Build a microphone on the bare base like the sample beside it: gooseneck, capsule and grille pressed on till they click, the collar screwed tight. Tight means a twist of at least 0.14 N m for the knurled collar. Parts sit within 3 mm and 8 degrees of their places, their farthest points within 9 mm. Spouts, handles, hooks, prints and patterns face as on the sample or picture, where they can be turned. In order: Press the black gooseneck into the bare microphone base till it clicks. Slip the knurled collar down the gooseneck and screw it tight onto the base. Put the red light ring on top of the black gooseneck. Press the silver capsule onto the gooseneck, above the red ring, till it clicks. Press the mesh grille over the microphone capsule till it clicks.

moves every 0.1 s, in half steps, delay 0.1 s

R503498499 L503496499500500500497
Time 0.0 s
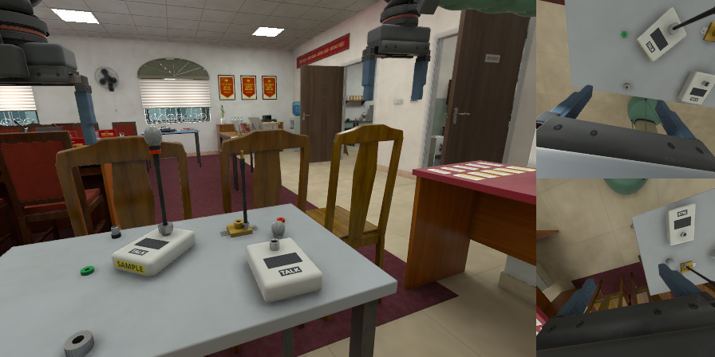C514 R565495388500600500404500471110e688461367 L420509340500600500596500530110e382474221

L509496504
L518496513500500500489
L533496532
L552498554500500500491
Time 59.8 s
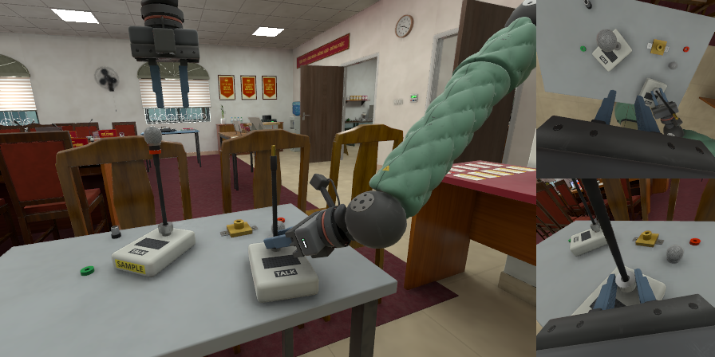C514 R501564372434542562568500573031e624462381 L456496375500600500596500530034e399450263

R500496496500540500500
R502496496499534502500
R499496497499532502500
R499496497499532502500
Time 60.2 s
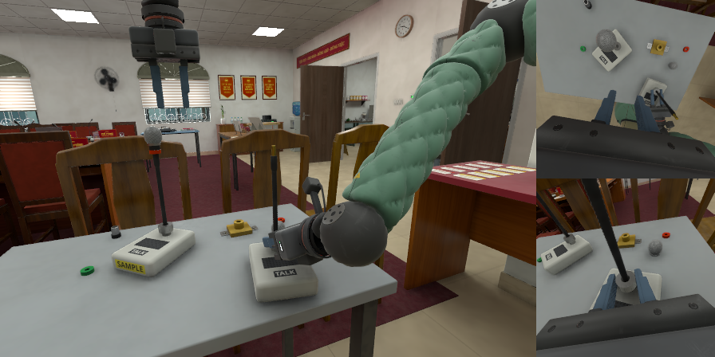C514 R502564373452542577585499553031e614464381 L456496376500600500596500530034e399450263

R499496497499534502500
R499496497502534501500
R499496497502534501500e446526496
R499496497499534502500e451524496
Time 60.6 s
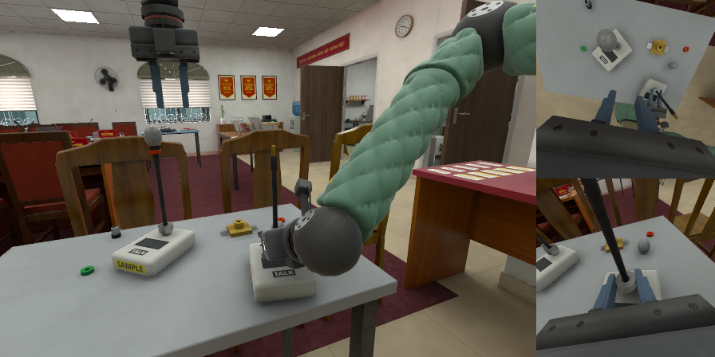C514 R502564373474542587596499529032e602469381 L456496375500600500596500530034e399450263

R501498498499530502500e450506489
R500498496499518502500
hold
hold
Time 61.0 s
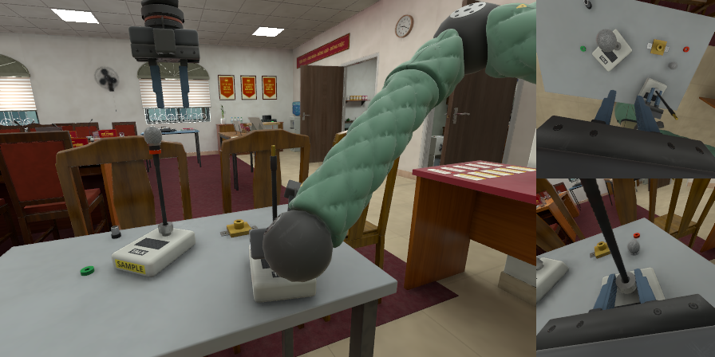C514 R502564373488542590599500513031e596468379 L456496375500600500596500530034e399450263

hold
R503498499500500500500
hold
hold
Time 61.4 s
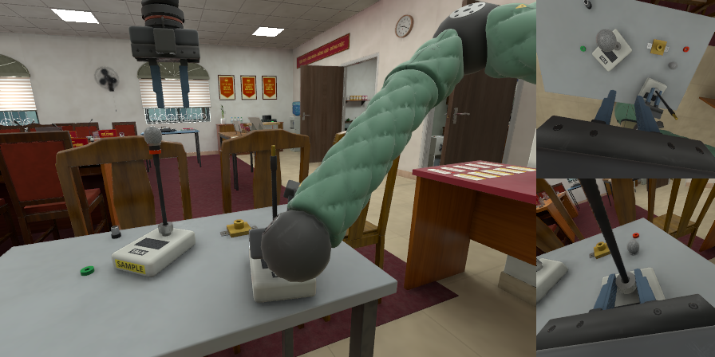C514 R502564373488542590599500513031e596468379 L456496375500600500596500530034e399450263

hold
R501498498500500500519
R499498497
R498498495500502500500
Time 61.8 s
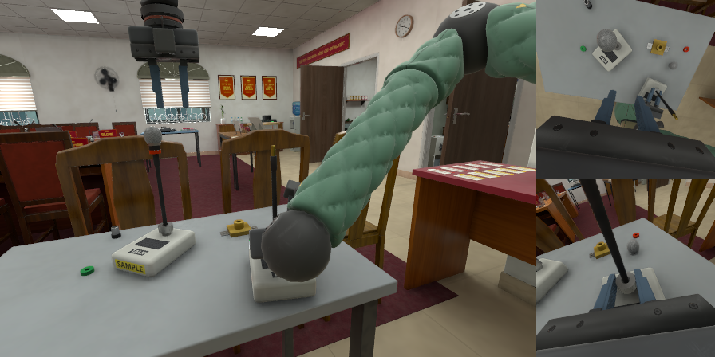C514 R502564373488542590599500513031e596468379 L456496375500600500596500530034e399450263

hold
hold
hold
R504496495
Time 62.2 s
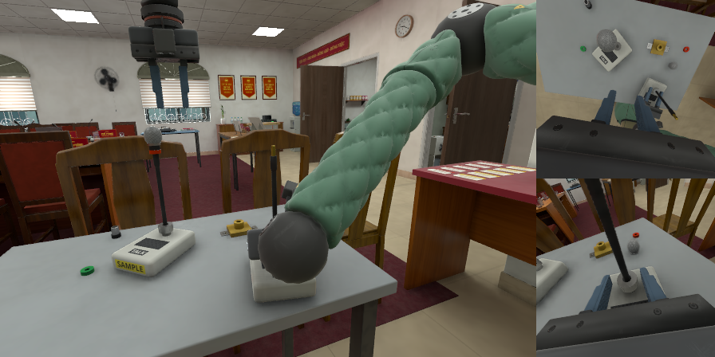C514 R502564373489542590599500512050e595469379 L456496375500600500596500530034e399450263

R503486488
R504476482
R512458470497500501500
R526446464494500499500
